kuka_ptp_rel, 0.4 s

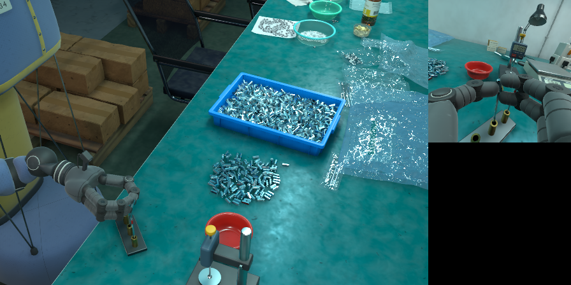R joints 55 68 -108 131 72 -44 117, 712 -360 117, 99 -4 -15, -1 -99 16, 0, tips 0 -12 158, 15 10 160, -15 9 160. Torso joints 619. Camera 1170 -1036 978, -27 72 -64, 93 37 2

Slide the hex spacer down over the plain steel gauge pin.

PTP_REL {A1 0.01, A2 -0.79, A3 -1.24, A4 -0.72, A5 2.28, A6 1.09, A7 0.64}
